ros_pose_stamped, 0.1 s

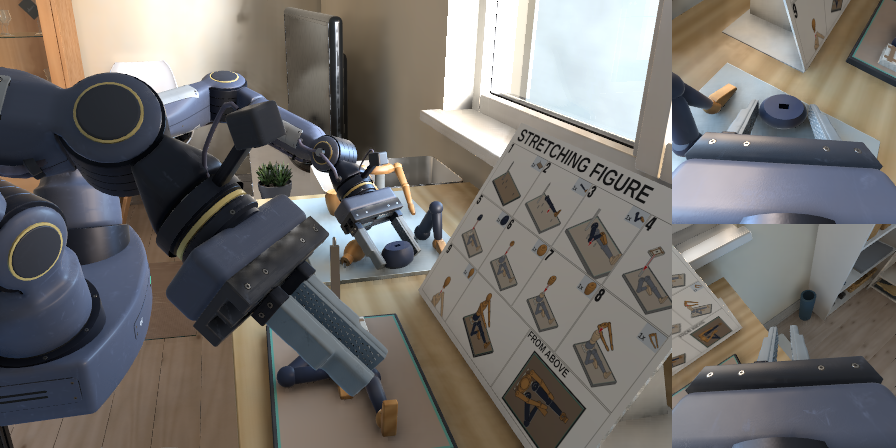R 393 -567 229, 65 -45 -61, -58 -82 -1, 17. L 595 5 25, 34 -70 -63, -90 -44 0, 72. Base. Camera 317 -891 462, 18 91 -38, 98 -20 -2
right_pose: {position: {x: 0.3929, y: -0.5675, z: 0.2288}, orientation: {x: 0.856, y: -0.273, z: 0.419, w: 0.131}}
right_gripper: {position: 0.0170}
left_pose: {position: {x: 0.5954, y: 0.0053, z: 0.0251}, orientation: {x: 0.766, y: -0.477, z: 0.366, w: 0.229}}
left_gripper: {position: 0.0718}
base: {forward: 0.0000, left: 0.0000, turn_left: 0.000}

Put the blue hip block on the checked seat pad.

right_pose: {position: {x: 0.3928, y: -0.5674, z: 0.2289}, orientation: {x: 0.856, y: -0.273, z: 0.419, w: 0.131}}
left_pose: {position: {x: 0.5953, y: 0.0052, z: 0.0251}, orientation: {x: 0.766, y: -0.477, z: 0.366, w: 0.229}}
left_gripper: {position: 0.0560}
base: {forward: 0.0000, left: 0.0001, turn_left: 0.000}
